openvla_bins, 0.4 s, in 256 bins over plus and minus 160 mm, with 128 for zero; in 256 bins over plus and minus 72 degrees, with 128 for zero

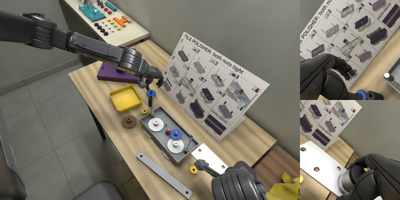R 217 218 500, -2 61 79, 80 -47 38, 50, tips 13 8 105, 20 71 106, 5 71 105, -8 36 47, -18 35 42. L 15 -58 776, -5 56 83, -87 38 -31, 37, tips 13 -15 105, 20 -64 106, 5 -64 106, -9 -34 55, -18 -33 49. Base. Camera 724, 0 -62 -79

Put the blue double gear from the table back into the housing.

128 128 128 128 128 128 112 128 128 128 128 128 128 128 128 128 128 128 128 128 128 128 123 129 196 122 126 122 116 128 128 128 128 128 128 128 128 128 128 128 128 128 129 129 128 128 128
